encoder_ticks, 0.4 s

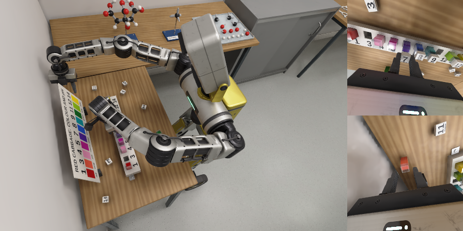R joints 100 33 -110 36 -65 87 100, 601 -353 88, 3 14 -99, -99 16 0, 42. L joints 108 -3 -108 66 -54 86 -117, 431 -62 104, -21 0 -98, 1 -100 0, 23. Torso joints 303. Base. Camera 461 401 950, -30 -45 -84, -92 38 13
3187,2422,795,2452,1306,3037,3186,42,3280,2014,817,2797,1432,3030,718,23,303,0,0,2048

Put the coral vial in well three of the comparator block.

3146,2426,796,2463,1303,2995,3186,18,3255,2012,805,2803,1415,3006,720,12,303,0,0,2048
